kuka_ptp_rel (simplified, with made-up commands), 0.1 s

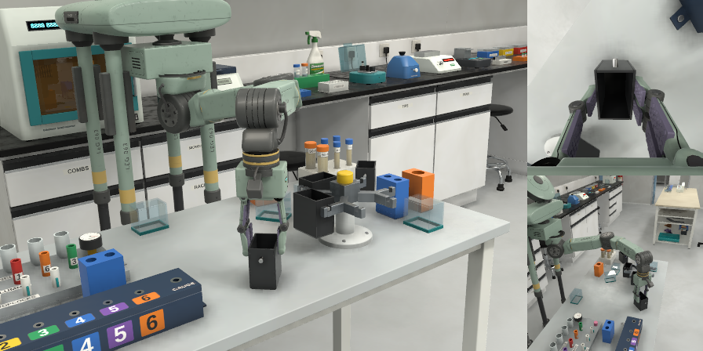R joints -15 102 91 61 79 95 -2, 848 -177 876, 0 0 -100, -70 -71 0, 47. Torso joints 592. Base. Camera 1659 -730 1302, -79 54 -29, 58 82 -4

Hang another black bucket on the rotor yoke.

GRIP(35.4)
